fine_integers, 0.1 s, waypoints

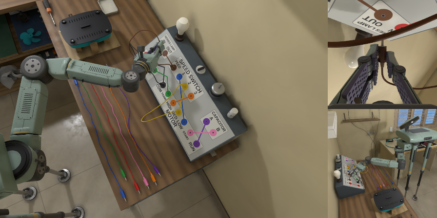R 892 262 186, 81 56 -16, -57 71 -41, 13. Base. Camera 531 -303 1008, 26 31 -91, 88 -46 10
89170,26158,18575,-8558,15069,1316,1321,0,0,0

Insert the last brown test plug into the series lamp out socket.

89859,26001,17375,-8565,15092,1305,803,8,-33,-3
